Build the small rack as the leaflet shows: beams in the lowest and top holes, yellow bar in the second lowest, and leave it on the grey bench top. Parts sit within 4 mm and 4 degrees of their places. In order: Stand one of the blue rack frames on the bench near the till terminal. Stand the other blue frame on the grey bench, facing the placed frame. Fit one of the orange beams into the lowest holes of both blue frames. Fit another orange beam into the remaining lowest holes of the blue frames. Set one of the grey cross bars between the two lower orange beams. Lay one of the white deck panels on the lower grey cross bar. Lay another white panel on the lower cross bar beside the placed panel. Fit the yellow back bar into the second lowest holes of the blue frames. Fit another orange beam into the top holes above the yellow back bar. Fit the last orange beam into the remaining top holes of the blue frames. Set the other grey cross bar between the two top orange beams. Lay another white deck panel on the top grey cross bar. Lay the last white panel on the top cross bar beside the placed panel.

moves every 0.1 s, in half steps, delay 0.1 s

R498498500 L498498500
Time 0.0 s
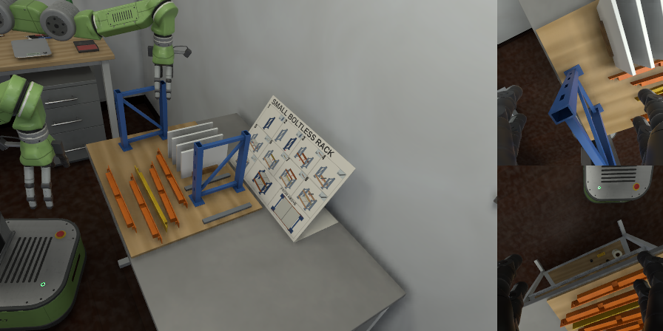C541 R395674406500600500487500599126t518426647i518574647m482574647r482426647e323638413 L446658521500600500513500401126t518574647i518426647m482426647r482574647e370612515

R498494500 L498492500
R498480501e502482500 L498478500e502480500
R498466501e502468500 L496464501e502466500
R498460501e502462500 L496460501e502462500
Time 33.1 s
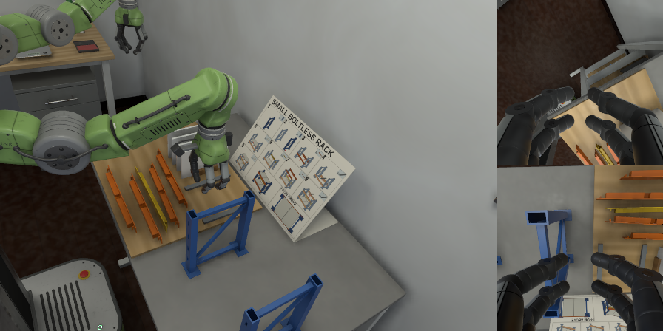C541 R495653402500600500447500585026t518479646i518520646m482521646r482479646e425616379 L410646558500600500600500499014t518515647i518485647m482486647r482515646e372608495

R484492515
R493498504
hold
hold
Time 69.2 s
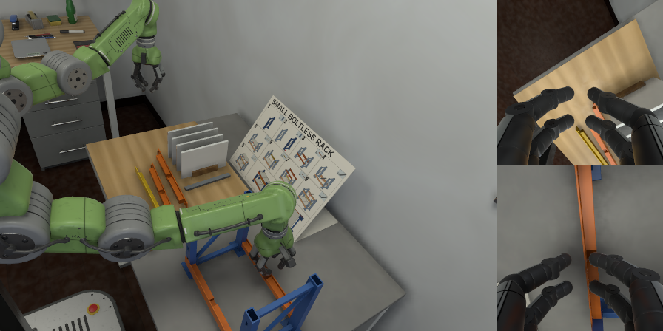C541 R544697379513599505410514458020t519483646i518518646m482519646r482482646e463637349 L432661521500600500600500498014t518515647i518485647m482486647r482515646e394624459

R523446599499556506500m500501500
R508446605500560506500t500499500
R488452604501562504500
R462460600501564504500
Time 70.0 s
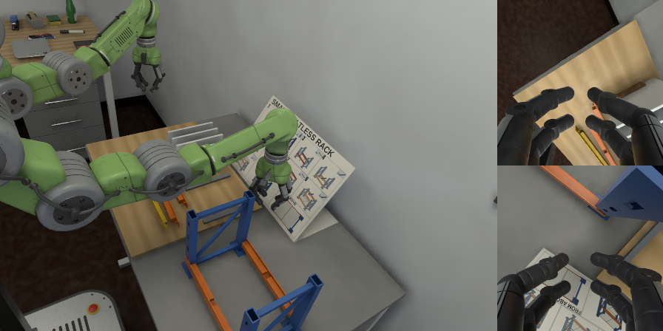C541 R537680419506600497409506541024t519480646i518520646m482520646r482480646e472622373 L432662521500600500600500498014t518515647i518485647m482486647r482515646e394624459

R417554543503554505500
R426570531505546505500
R438574524505540503500
R455568513503530503500
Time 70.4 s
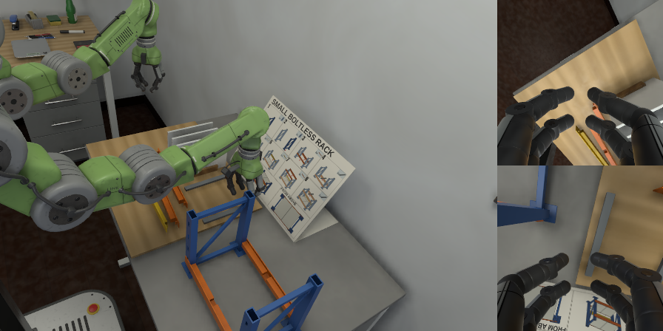C541 R520691430502600498431503573024t519480646i518520646m482520646r482480646e464631376 L432662521500600500600500498014t518515647i518485647m482486647r482515646e394624459

R470558505504522501500
R483542502504516501500
R492530498502510500500
R499514498
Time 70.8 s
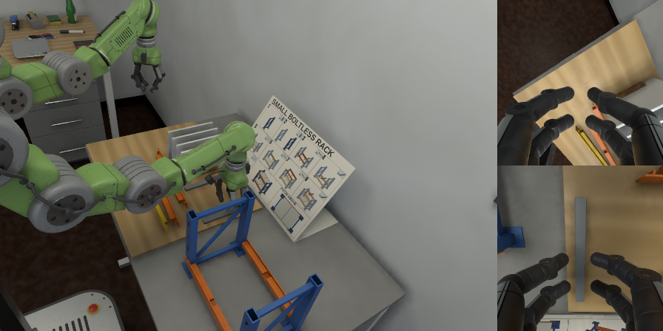C541 R512704432500600499446500584024t519480646i518520646m482520646r482480646e460637375 L432662521500600500600500498014t518515647i518485647m482486647r482515646e394624459

hold
hold
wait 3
R501498496
hold
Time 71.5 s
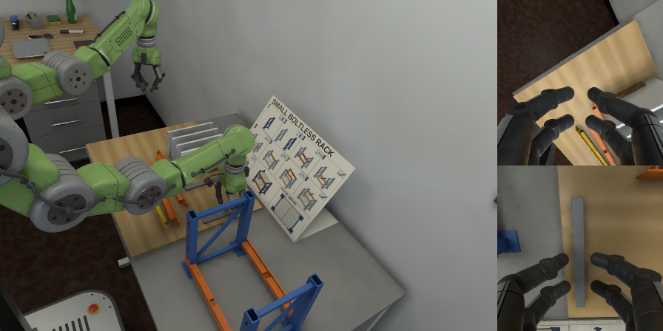C541 R512706432500600500447500585024t519480646i518520646m482520646r482480646e460637375 L432662521500600500600500498014t518515647i518485647m482486647r482515646e394624459

hold
hold
R499510496
R499524496
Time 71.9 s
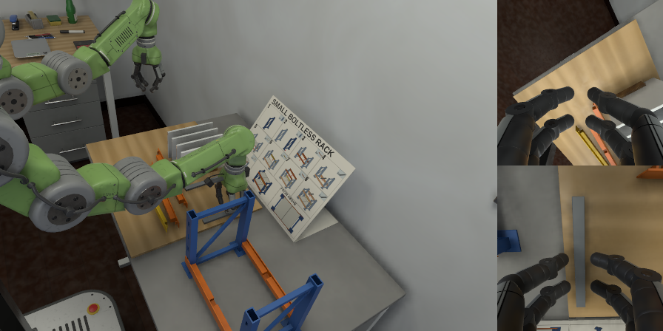C541 R512706432500600500447500585024t519480646i518520646m482520646r482480646e460637375 L432662521500600500600500498014t518515647i518485647m482486647r482515646e394624459

R499530496
R499528496502500500500
R499524496
R499518498
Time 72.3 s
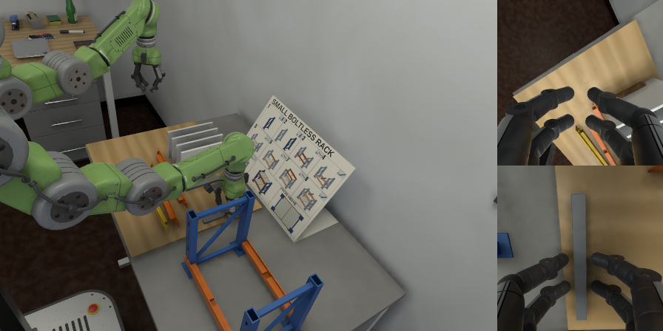C541 R512712432500600500447500585024t519480646i518520646m482520646r482480646e460638376 L432662521500600500600500498014t518515647i518485647m482486647r482515646e394624459

R499510498
R499502498
hold
hold
Rt500505500i500496500m500496500r500504500
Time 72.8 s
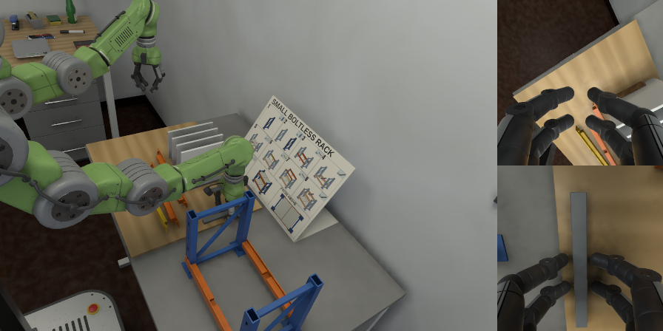C541 R512714432500600500447500585024t519480646i518520646m482520646r482480646e460639376 L432662521500600500600500498014t518515647i518485647m482486647r482515646e394624459

hold
Rt500505500m500496500r500505500
Rt500505500i500496500m500496500r500505500
Rt500505500i500496500m500496500r500505500
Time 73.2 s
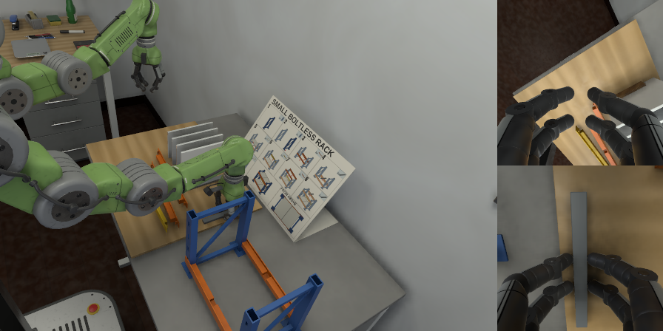C541 R512714432500600500447500585015t519485647i518516646m482516646r482484646e460639376 L432662521500600500600500498014t518515647i518485647m482486647r482515646e394624459

Rt500499500i500501500m500496500r500505500
Rt500503499i500496499m500496499r500504499
Rt500508496i500488495m500489495r500511495
Rt500514494i500481492m500482492r500518491
Rt500514494i500480491m500481491r500519491
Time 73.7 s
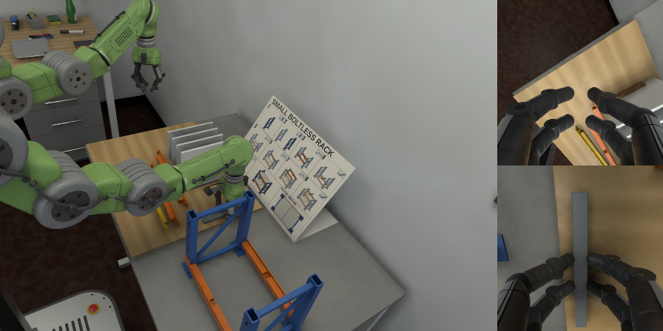C541 R512714432500600500447500585012t519487646i518515646m482514646r482487646e460639376 L432662521500600500600500498014t518515647i518485647m482486647r482515646e394624459

hold
Ri500481492
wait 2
R499482498
R499464498
R499440496
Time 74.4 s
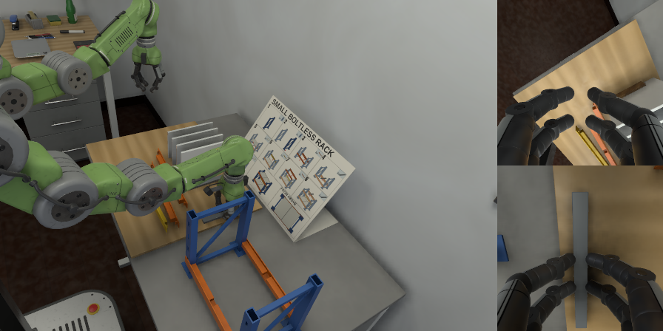C541 R512713432500600500447500585011t519488646i518514646m482514646r482487646e460639375 L432662521500600500600500498014t518515647i518485647m482486647r482515646e394624459

R498420491
R498400485
R497388481
R498384475
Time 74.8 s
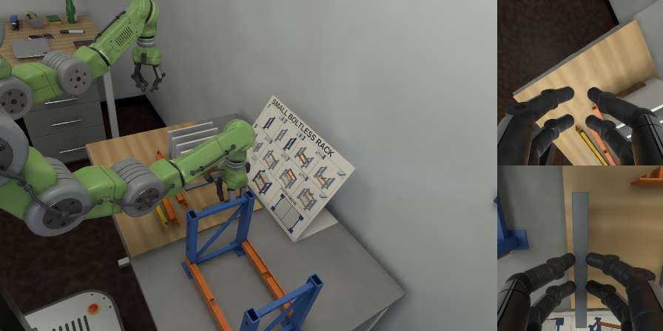C541 R512697430500600501447499585011t519488646i518514646m482514646r482487646e459637374 L432662521500600500600500498014t518515647i518485647m482486647r482515646e394624459

R500384469
R502388461
R506392452
R511400439
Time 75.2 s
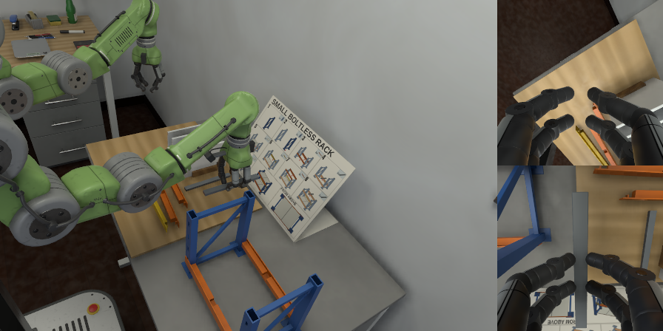C541 R512673425500600501447499585011t519488646i518514646m482514646r482487646e459630371 L432662521500600500600500498014t518515647i518485647m482486647r482515646e394624459

R517412426
R521432408
R523452394
R524482388498498501500
